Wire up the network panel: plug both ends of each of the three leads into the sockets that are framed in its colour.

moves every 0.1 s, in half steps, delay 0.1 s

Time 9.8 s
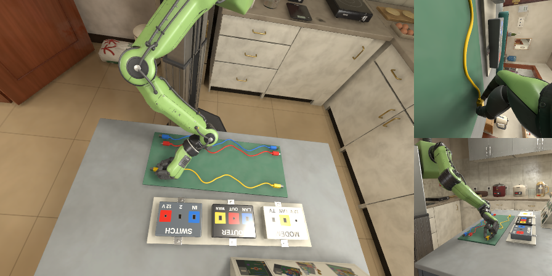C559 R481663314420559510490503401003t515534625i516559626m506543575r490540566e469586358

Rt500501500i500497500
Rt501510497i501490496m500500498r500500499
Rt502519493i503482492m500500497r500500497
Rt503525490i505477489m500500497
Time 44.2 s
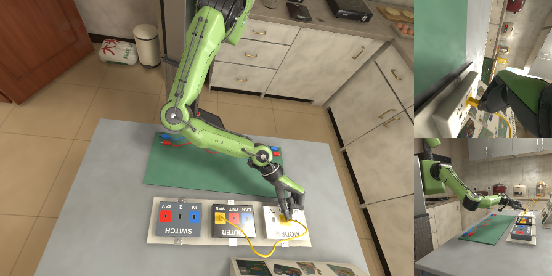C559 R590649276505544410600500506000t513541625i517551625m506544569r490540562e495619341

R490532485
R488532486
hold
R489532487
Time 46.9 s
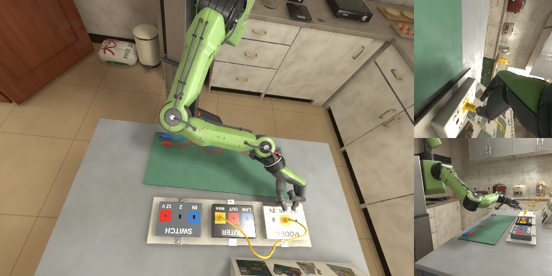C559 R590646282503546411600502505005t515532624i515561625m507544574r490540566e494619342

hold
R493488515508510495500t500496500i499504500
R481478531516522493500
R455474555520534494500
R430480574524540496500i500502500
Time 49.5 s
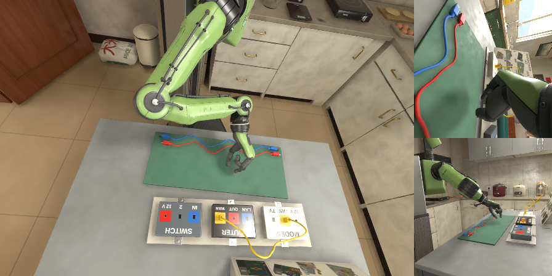C559 R547653317458575449579503439011t515528624i515566625m507544574r490540566e479598338

R500450500e501456498
R500446500e502448497
R498448499e501450498
R498460499502500501500e499456502
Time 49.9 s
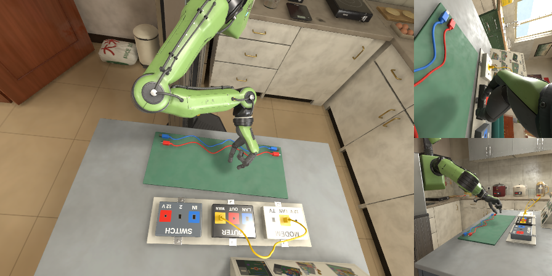C559 R548643317458575448579502439011t515528624i515566625m507544574r490540566e479588337

R498476499e497470505
hold
hold
hold
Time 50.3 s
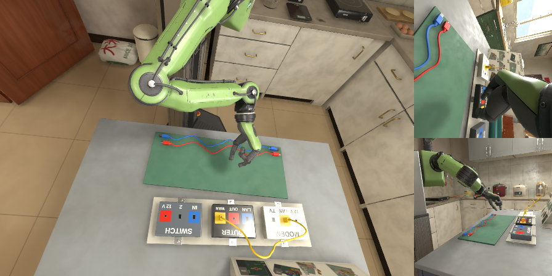C559 R547640317458575449579503439011t515528624i515566625m507544574r490540566e478584338

hold
R502498501
R491498507500504500500
R473500514501512503500
R448502525500522507500
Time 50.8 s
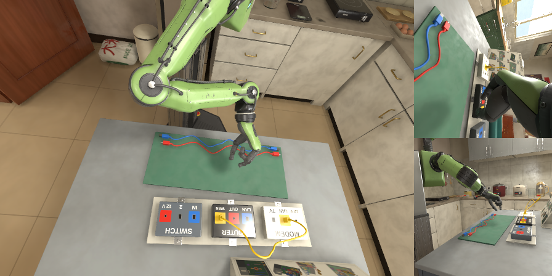C559 R546640318456575450578503437011t515528624i515566625m507544574r490540566e478584338

R423506535500532512500
R408512540501536514500
R403518537501536514500
R403522537501534514500
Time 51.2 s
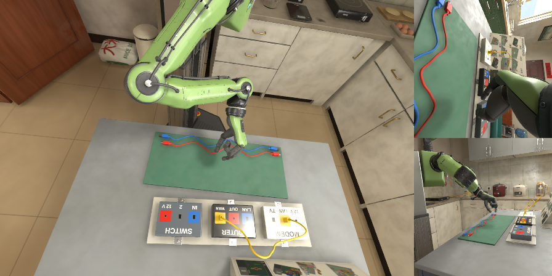C559 R529641325441571462562509422011t515528624i515566625m507544574r490540566e474584341

R405524538500532512500
R405526541501532510500
R405526545500530507500
R410522544499528502500
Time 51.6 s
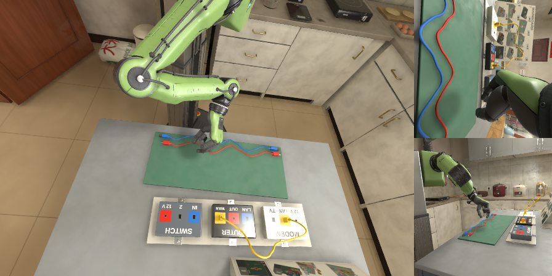C559 R508647334428566478541514410011t515528624i515566625m507544574r490540566e467582346

R420518543497528498500
R438516533494528494500
R461516518492524493500
R480512506493518496500
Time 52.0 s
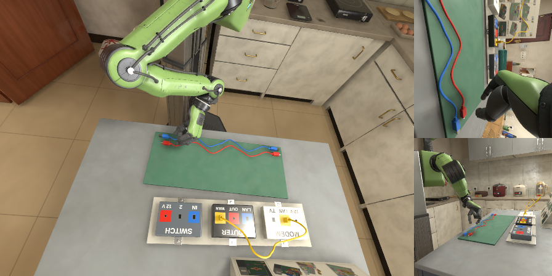C559 R493650342427568490523510403011t515528624i515566625m507544574r490540566e462578349

R493506503
R499502502500502500500
R502500501
hold
R496504500500502500500
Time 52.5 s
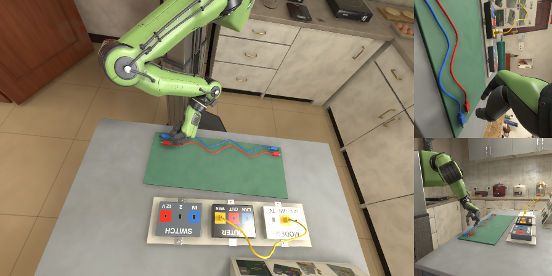C559 R491652343427568493517508402011t515528624i515566625m507544574r490540566e461579350

R483514497497508501500
R475524494494516499500
R476532493493520496500
R483536494493522496500
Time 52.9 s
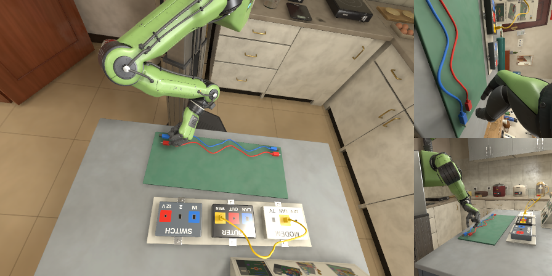C559 R488654342427568495511506401011t515528624i515566625m507544574r490540566e460581352

R489534496494520494500
R494526499496516495500
R498518499498510496500
R500510500498506499500
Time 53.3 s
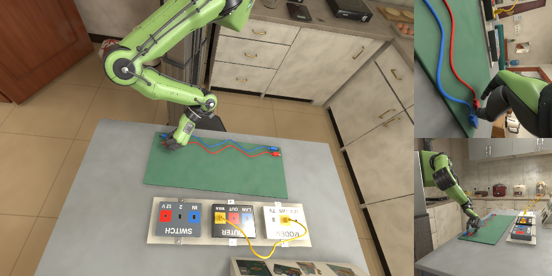C559 R486662342430571503496501400011t515529624i515566625m507544574r490540566e458588358

hold
hold
hold
R500500500t500505500i500497500
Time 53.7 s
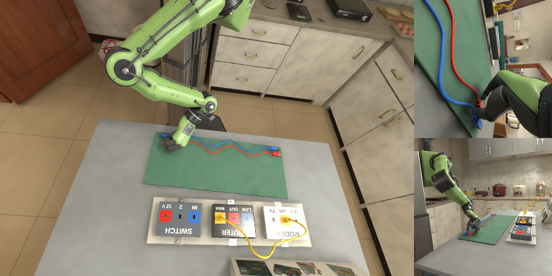C559 R486663342430571504495501400011t515529624i515566625m507544574r490540566e458588359

hold
Rt500505500i500496500
Rt500504500i500496500
Rt500504500i500496500
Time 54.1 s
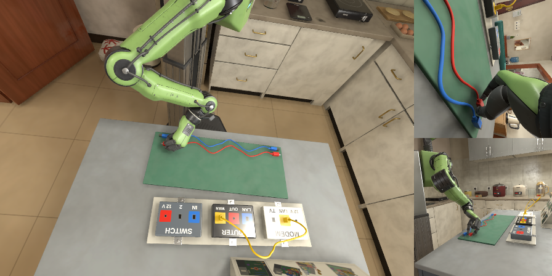C559 R486663342430571504495501400005t515533624i515562625m507544574r490540566e458588359

Rt501500500i500499500
Rt501507498i501493498m500500499r500500499
Rt502515494i503486494m500500497r500500497
Rt502521492i503480492
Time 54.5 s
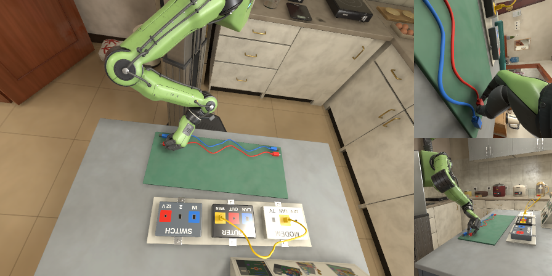C559 R486663342430571504495501400002t515535624i516560625m507544573r490541565e458588359

Rm500500497r500500497
R502492501497500498500m500500497r500500497
R503478502493496496500m500500497
R522462502488494486500m500500497r500500497
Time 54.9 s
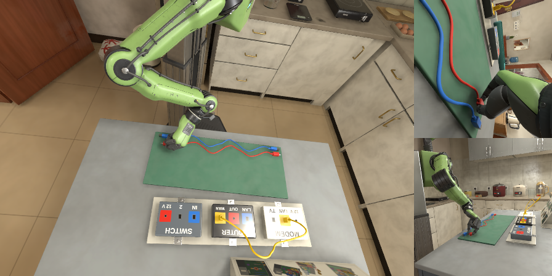C559 R486661342431572502496499400001t515536624i516560625m507544569r490541561e458586357

R553446497480494467500
R581446486476498455500m500500497r500501497
R595462473474506450500
R601478468479510450500m500500497r500501498
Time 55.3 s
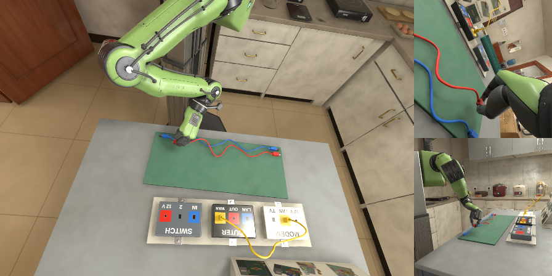C559 R502652338454588488494484402001t515536624i516560625m507544566r490541558e464578346

R603486469485510451500
R603492473490506450500m500501498r500501499
R604494479495504450500
R607492485499500451500
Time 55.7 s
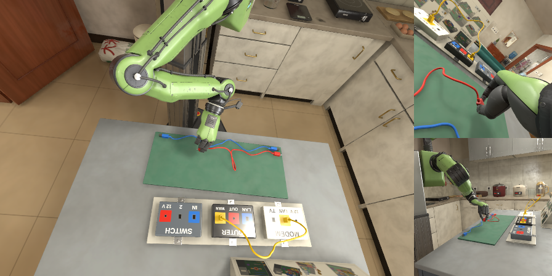C559 R525650332487598483482481404002t515536624i516560625m507545563r490542557e469583345

R607488492502496450500
R605486500506494448500
R604484506509492447500
R605480512510492448500
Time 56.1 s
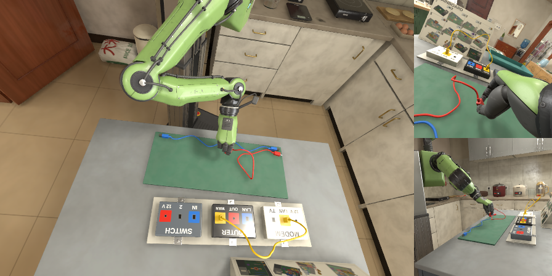C559 R548647332524596487480492402002t515536624i516560625m507545563r490543556e472588344

R604476514513490447500
R599476513515490448500
R590478510514492453500
R579482505512494461500
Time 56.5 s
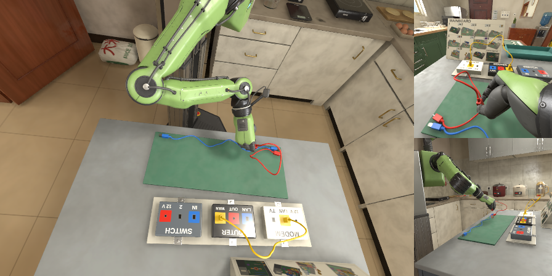C559 R568643335554584497485506401002t515536624i516560625m507545563r490543556e474592345

R561488499510494468500
R539494498506496478500
R516498496
hold
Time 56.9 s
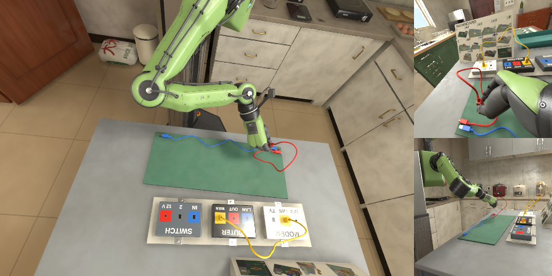C559 R580640335570572504490515402002t515536624i516560625m507545563r490543556e476598348

hold
hold
hold
hold
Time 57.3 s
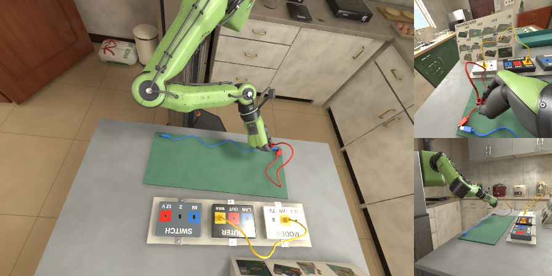C559 R580640335570572504490515402002t515536624i516560625m507545563r490543556e476597348

hold
B500500494
B500500482
B500500465
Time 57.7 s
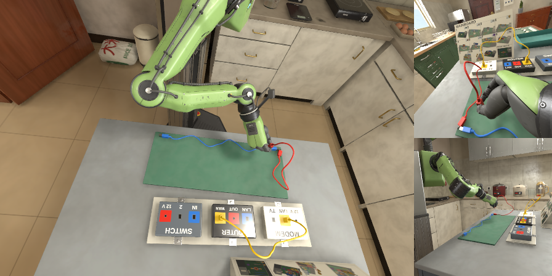C559 R578640334570572503488515402002t515536624i516560625m507545563r490543556e474597349

R497498501 B500500449
B500500438
R497500501 B500500430
B500500427
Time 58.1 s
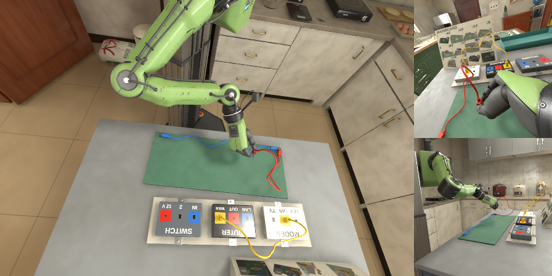C559 R560640327569572493474515405002t515536624i516560625m507545563r490543556e462597354

R500500500 B500500427
B500500431
B500500439
B500500449
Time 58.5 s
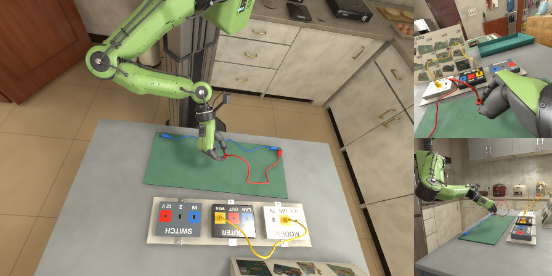C559 R530640321566572477453515413002t515536624i516560625m507545563r490543556e439596372

B500500463
B500500479
R503500499
R504500500
